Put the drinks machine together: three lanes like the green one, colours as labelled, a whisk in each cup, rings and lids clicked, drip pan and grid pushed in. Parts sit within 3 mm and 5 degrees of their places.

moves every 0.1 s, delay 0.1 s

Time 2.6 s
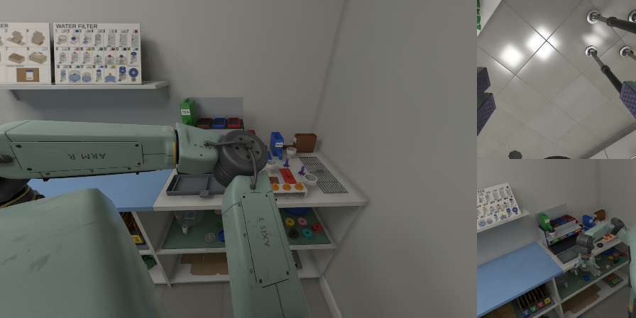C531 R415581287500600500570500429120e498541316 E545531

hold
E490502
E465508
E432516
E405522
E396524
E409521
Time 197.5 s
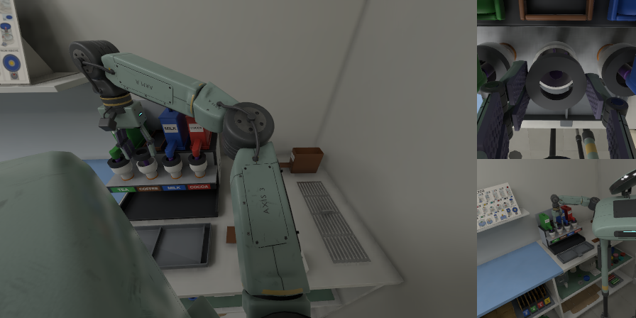C538 R422571350499600501600501505057e502539318 E542538

R499507501
R499510501499500500500
R500510500
R500511500
R500511500
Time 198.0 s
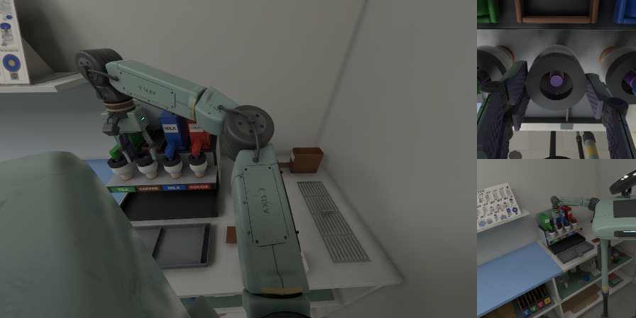C538 R421576350499600500600501505057e503541319 E542538

R500510500
R500508500
R500509500
R500512500
R500516500
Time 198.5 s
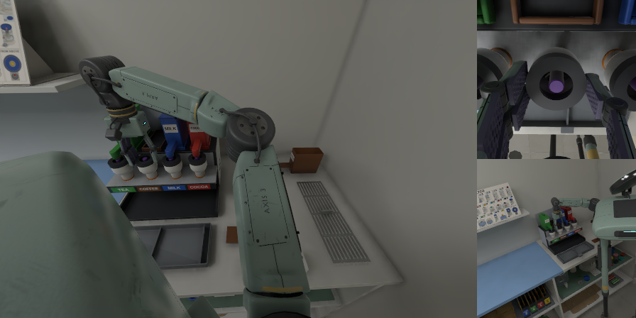C538 R421578351499600501600501505057e503542320 E542538

R500519500
hold
R500515500
R501507500
R501500499
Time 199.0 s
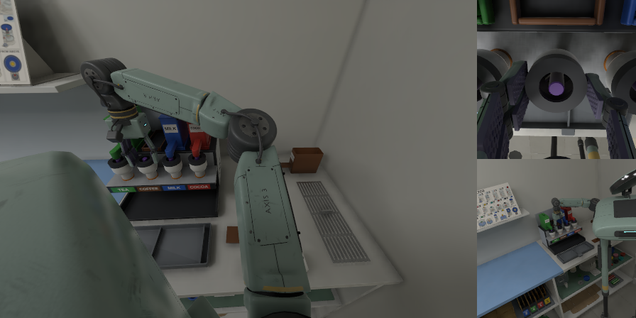C538 R421579351498600501600502504057e504543321 E542538

R501498499
hold
hold
hold
R500499500500500500514
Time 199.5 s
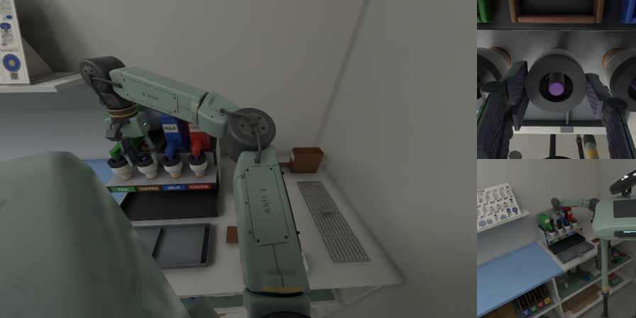C538 R421578350499600500600501505057e504542320 E542538

hold
hold
hold
R500498500
R500484500
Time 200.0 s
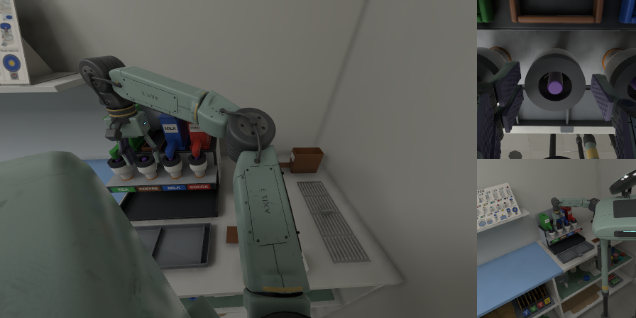C538 R421578350499600500600501505071e503542320 E542538

R503469500500500500505
R514460497
R528459495
R544466492
R556476491
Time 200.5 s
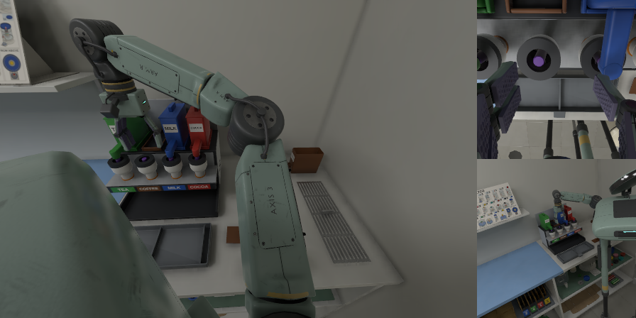C538 R432560348499600501600501505076e510534316 E542538

R562486493
R565492497
R565498502
R566502507
R564506512499504498500e546506485
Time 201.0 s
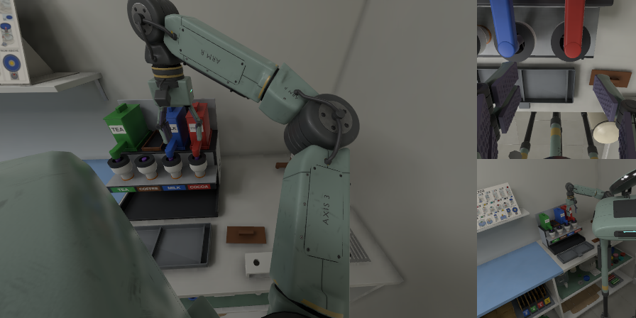C538 R466555347499600501600501505076e539534310 E542538

R564510516500509497500
R563512519500515496500
R562513521500520495500
R561515523501524494500
R560516525502526493500
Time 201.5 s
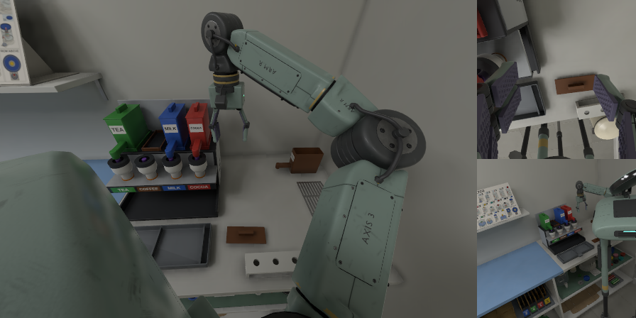C538 R499562357506600501597495476076e557537302 E542538

R558518527503527493500
R557519529503528493500
R556520530504529492500
R555520530506529492500
R554520530507529492500
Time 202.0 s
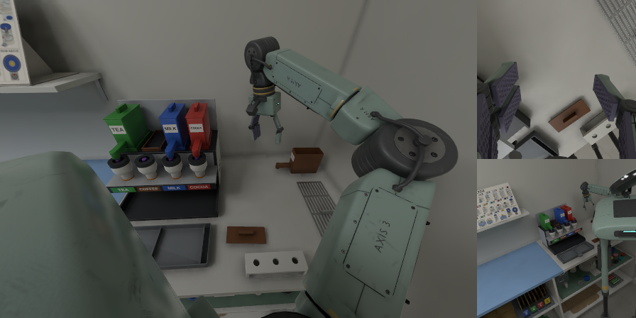C538 R529572372519598500571487431076e563539298 E542538

R556520531507529492500
R554520530508527493500
R554520530509526493500
R555520531509525493500
R553521531508523494500
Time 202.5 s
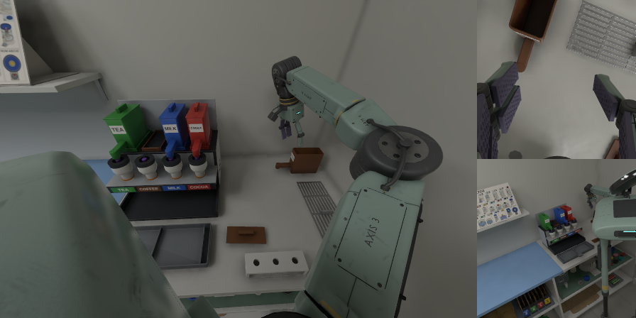C538 R556581386530595500531490406076e563543301 E542538

R550524529508519494500
R545526526507516495500
R531526518505510496500
R514523510503504498500
R504514505502501499500
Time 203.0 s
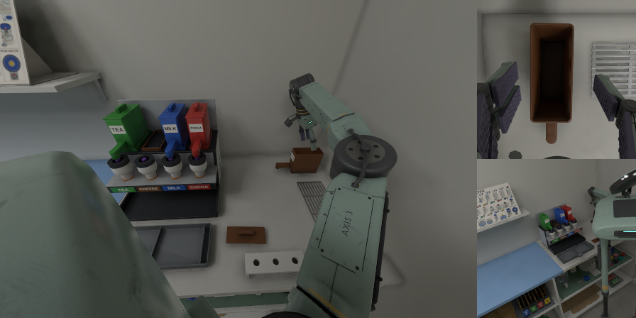C538 R578594397537593500503499400076e559551308 E542538

hold
R499501501
hold
R500502500
R500510500
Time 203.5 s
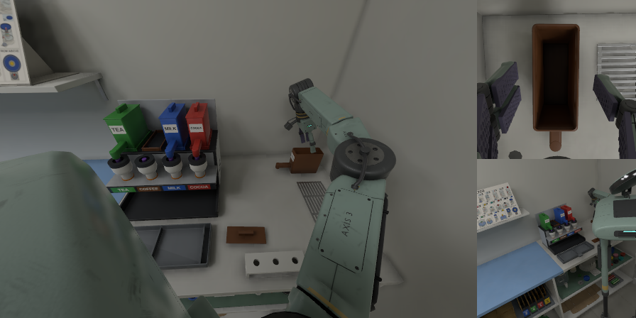C538 R578596398537593501502500400076e560553308 E542538

R499519501
R499523501
R499523501
R500521500
R500519500
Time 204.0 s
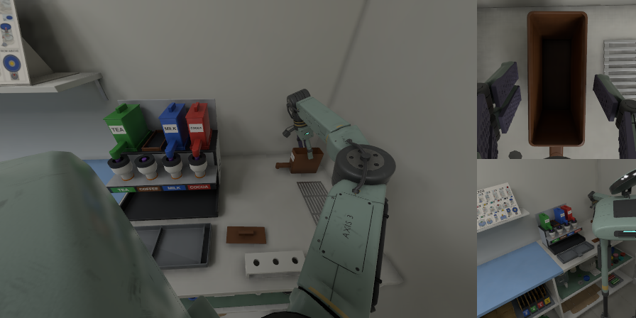C538 R578606398537593501502500400076e562557308 E542538

R500511500
hold
hold
R500500500500500500472
R500500500
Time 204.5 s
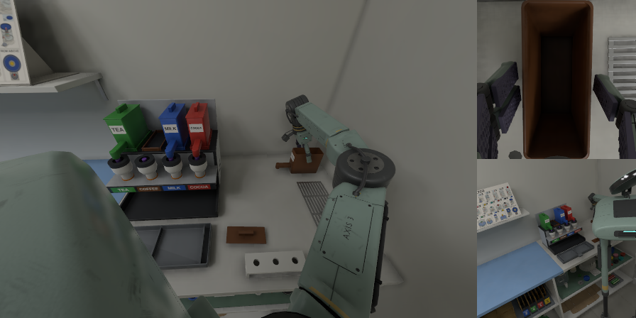C538 R578610398537593501502500400076e563559308 E542538

hold
hold
hold
hold
hold
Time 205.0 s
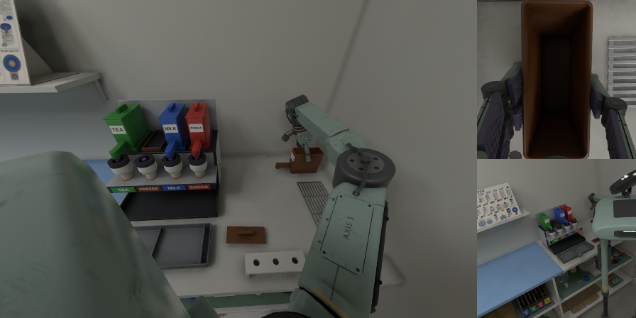C538 R578610398537593501502500400056e563559308 E542538

hold
R500500500500500500490
hold
hold
hold
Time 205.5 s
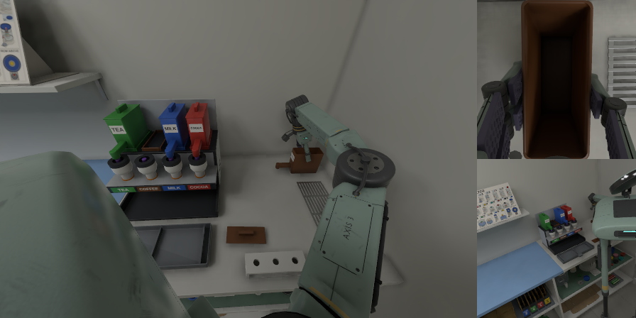C538 R578610398537593501502500400055e563559308 E542538

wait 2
R497487497
R493474493
R481466483
R469466471
R460471464
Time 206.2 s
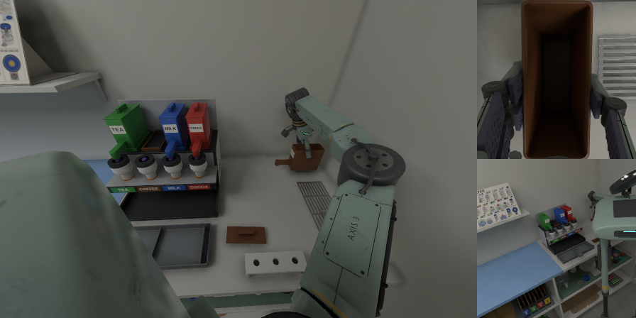C538 R572600393537593501502500400055e566551302 E542538

R457475460
R455479459499499501500
R454480458499497501500
R453481458499492501500
R453481458499487500500
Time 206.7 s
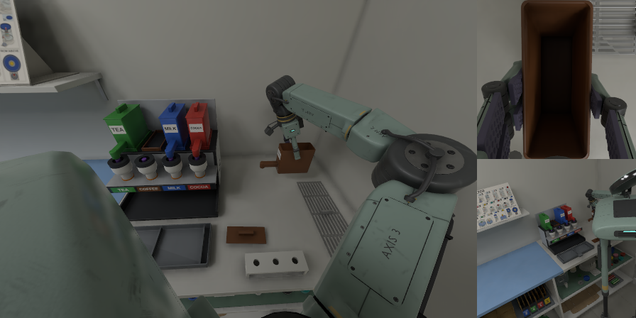C538 R551589374538593503505501400055e570542293 E542538

R453482458499482500500e505488484
R454482459499478501500
R454483460499476501500
R452482459499473500500
R451482459499472500500
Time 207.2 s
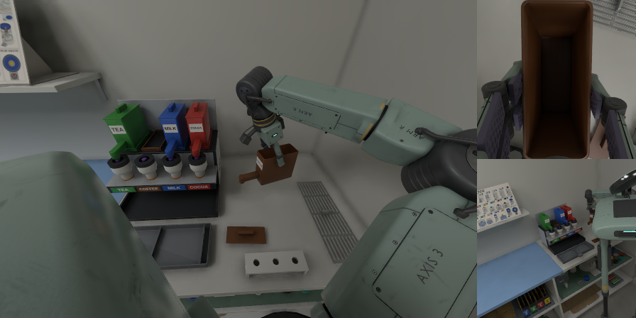C538 R525578351534592517542501409055e573534283 E542538

R451483460499472501500
R450483460499470501500
R450483461499470500500
R448483463499471500500
R447483467499472501500
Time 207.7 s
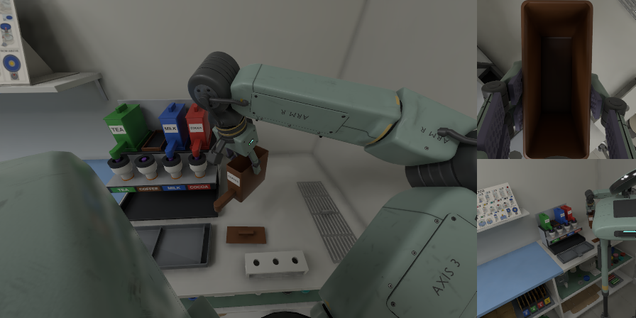C538 R499570330522592531582500443055e569531285 E542538

R444482470499472501500
R442482474499473501500e468492525
R439482479500475500500e458498536
R438482484500477500500e451499537
R437482491500481501500e448493527
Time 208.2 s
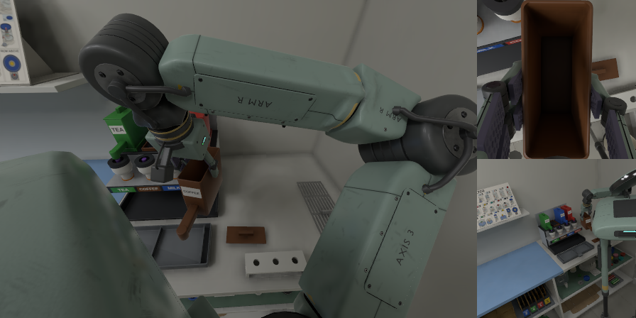C538 R469560316506593537599499487055e550528300 E542538

R437482497500486501500e444493523
R437482505500492501500e438499524
R440483515e437503521
R447484528500499501500e444504514
R454485540e452504509
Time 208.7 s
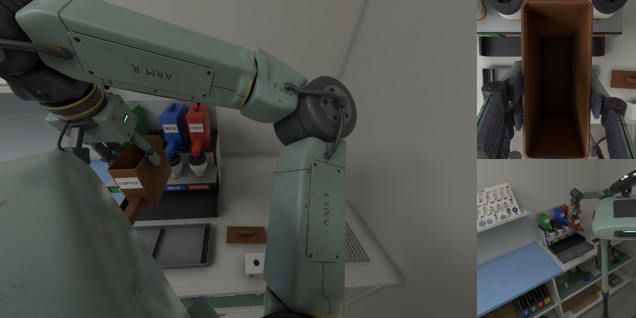C538 R440552317499593537600499504055e525526309 E542538

R464488551e464504505
R475491558e472504504
R485493563
R491495565
R494496566
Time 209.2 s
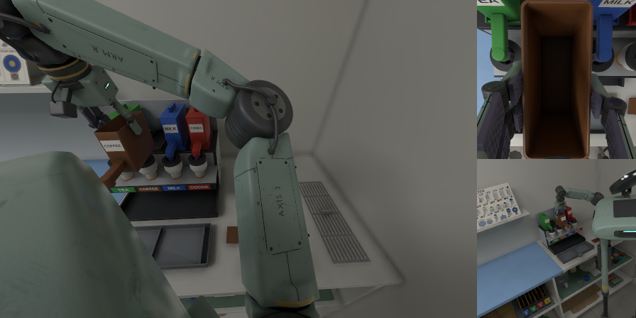C538 R422546347499593536600500505055e502529312 E542538

R495498565
R496501561
R497506553
R499511537
R500514519
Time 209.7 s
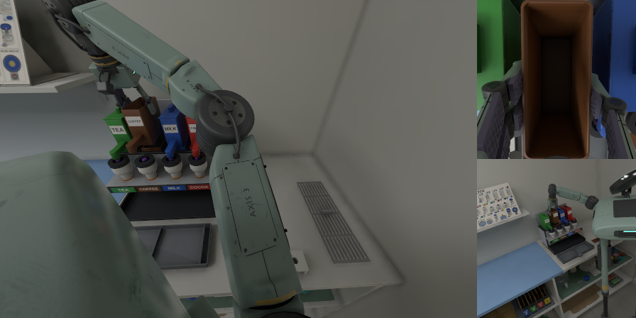C538 R420547375498593536600500505055e489532312 E542538

R501510508
hold
hold
hold
R501503501
R501506501
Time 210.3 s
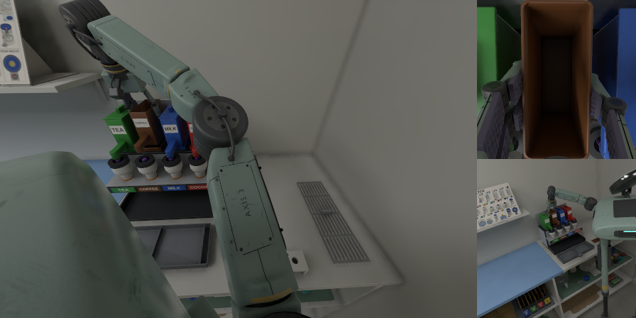C538 R420551380498593537600500505055e489535314 E542538

R501509500
R500509499
R500510500
R500509500
R501505500
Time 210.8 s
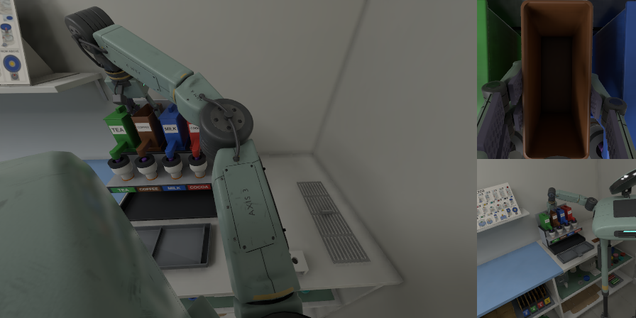C538 R420556380498593537600500505055e492537316 E542538

R500501499
hold
hold
R500500500500500500512
hold
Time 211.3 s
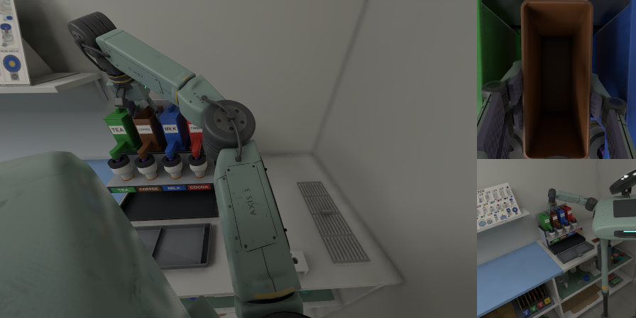C538 R420557380498593537600500505056e493537316 E542538

hold
hold
R500498500
R500486500
R500472500
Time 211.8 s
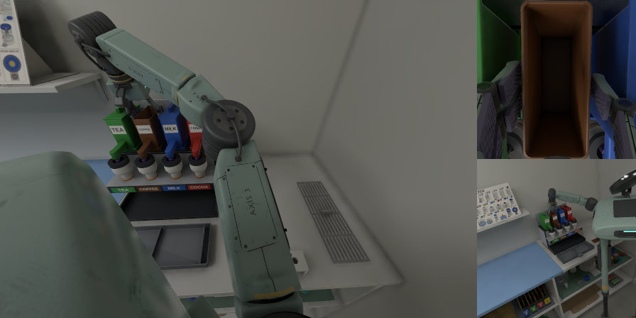C538 R420554380498593537600500505067e491536315 E542538

R502463496
R506462491500500500467
R516469479
R526482466e543491503
R535496457e561497508
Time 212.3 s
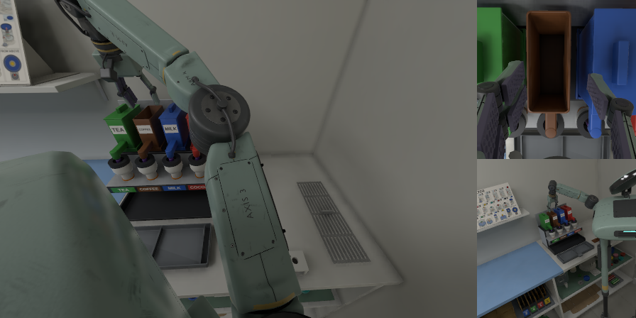C538 R426538372498593537600500505056e495528311 E542538

R539507454e564501507
R541517456498505500500
R543524458496511500500
R544530462494518500500
R544534465494524501500
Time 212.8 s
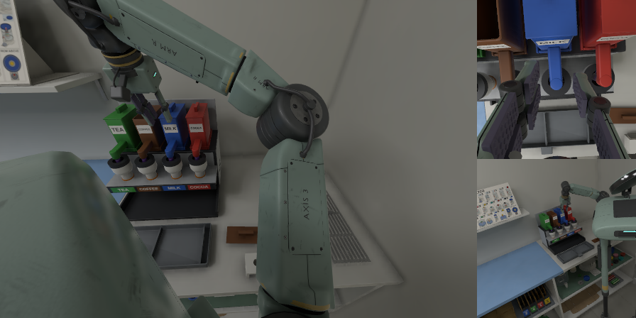C538 R445545351501593536600501495034e521529312 E542538

R544537467494528500500
R543540468494531499500
R541542470495533499500
R539544472496534498500
R539547474497535497500
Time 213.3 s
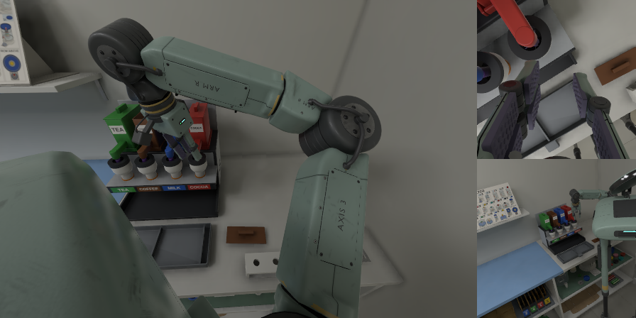C538 R467565335517595524583499445034e541533309 E542538

R538548476499535496500
R537549478500534495500
R537549478501533494500e519504491
R537549479503531493500e518504491
R536548480504528493500
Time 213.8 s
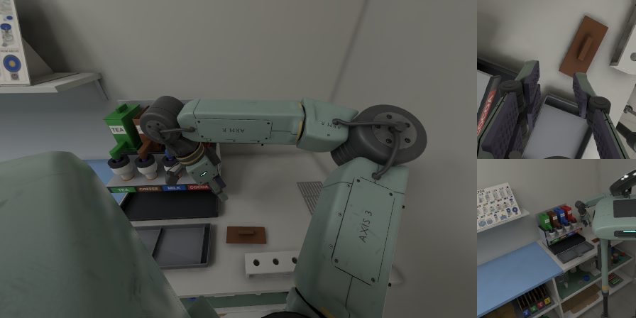C538 R489593321537592508531495405034e555535302 E542538

R534547481504525494500
R531546482504521494500e516522502
R522539487503514496500e512527508
R511529493501508498500e506519507
R503515497
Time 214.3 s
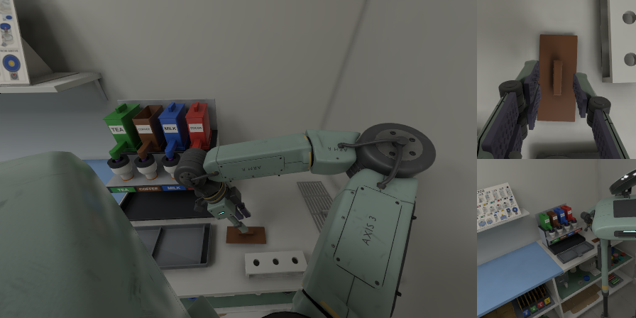C538 R502615314547588499499500400034e561543302 E542538

R500505499
hold
hold
R500511501
R500521501
R500525501
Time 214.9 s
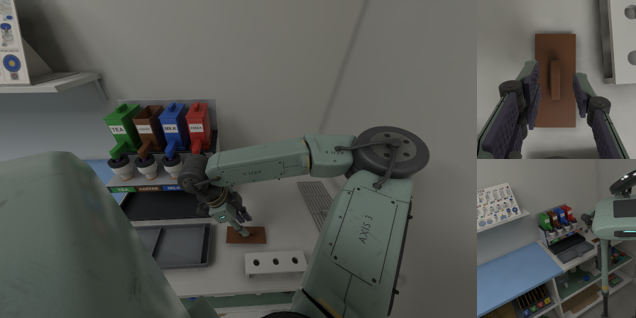C538 R502618314547588499498500400034e561544303 E542538

R500521500
R500512500
R500504500
hold
R500501500500500500466
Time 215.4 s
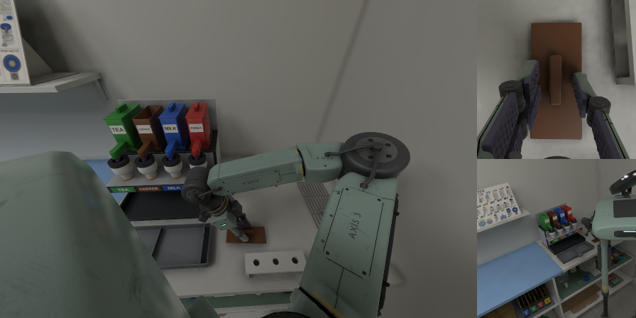C538 R502626314547588499498500400034e560548306 E542538

hold
hold
hold
hold
hold
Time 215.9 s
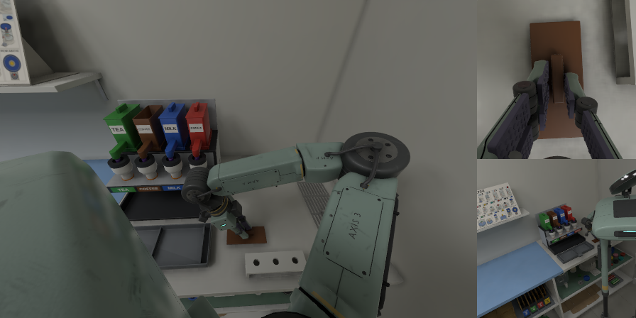C538 R502626314547588499498500400012e560548306 E542538

hold
hold
hold
hold
hold
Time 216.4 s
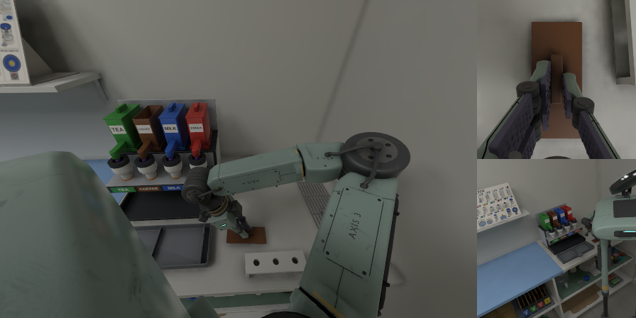C538 R502626314547588499498500400011e560548306 E542538

hold
R500484500500496500500
R498466501500492500500
R495451503500485500500
R491442506500478500500
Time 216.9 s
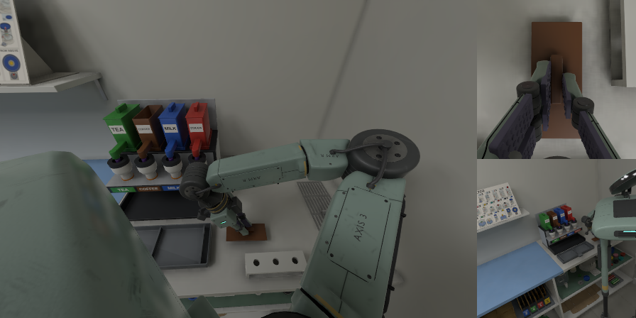C538 R502619314547588502504500400011e561545304 E542538

R485438509500472499500
R478439512500468499500
R473443515500467499500e488493505
R470444517500465499500
R468446517500464499500
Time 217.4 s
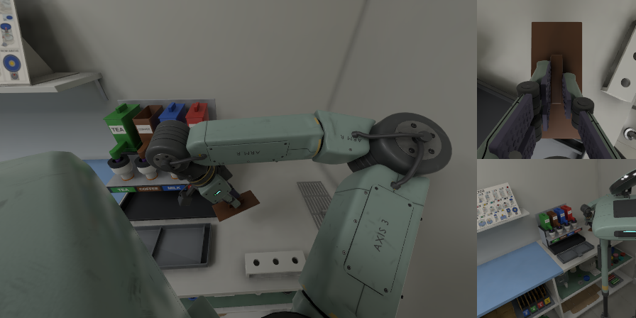C538 R491586320538588527557500418011e557536301 E542538

R467448516500465500500
R465447517500464500500e484494506
R463447518500464500500
R461449520501467500500
R459452522501469500500
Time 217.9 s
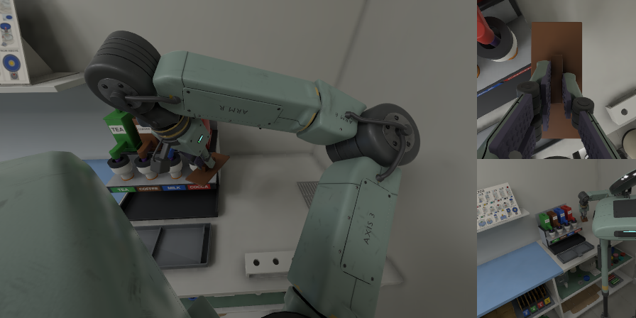C538 R475560328518589542593500462011e551534304 E542538

R457457526501473500500
R455462530501478500500
R454468535501487500500
R453475539e451488506
R453481544e446493507
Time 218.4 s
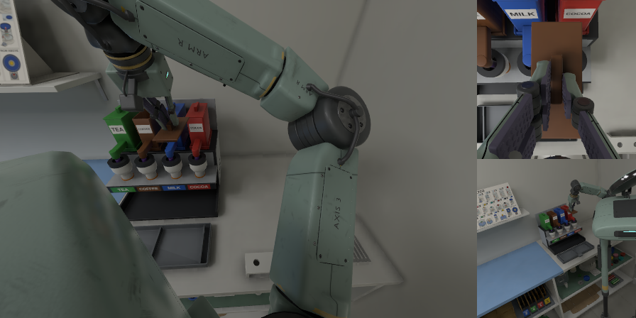C538 R451537344499589546600499504011e527527309 E542538

R454488547e444499507
R457494550502500501500e445503505
R458499552e443505502
R461505550e444507499
R467510543e450509496
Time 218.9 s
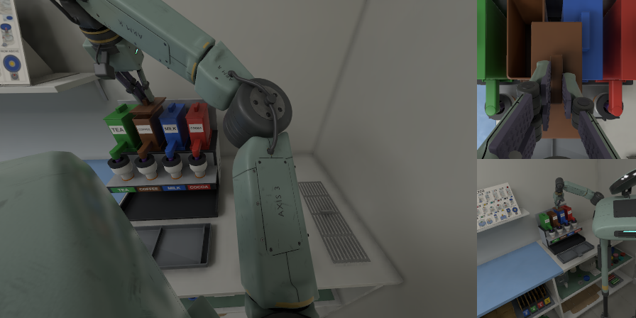C538 R428533369498589545600500504011e496528311 E542538

R478515531
R488518517
R496513506
R500505502
hold
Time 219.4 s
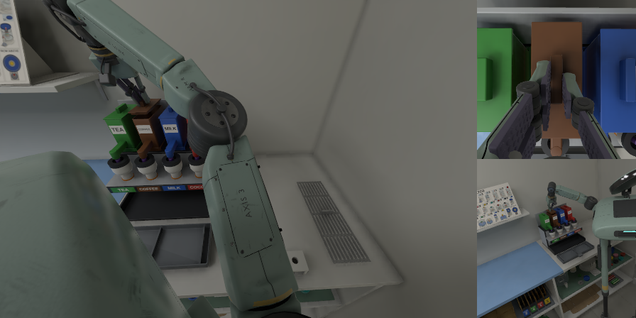C538 R420540380498588547600500504011e488532312 E542538

hold
R500504499
R500508499501500500500
R500510499
R501510500
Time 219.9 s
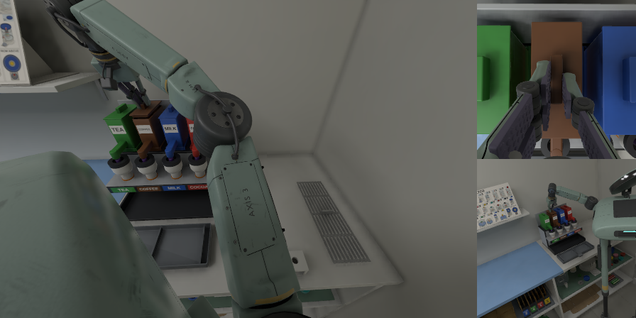C538 R420542379498588548600500504011e491533313 E542538

R500510500
R500509500
R500511500
R500513501
R499514501
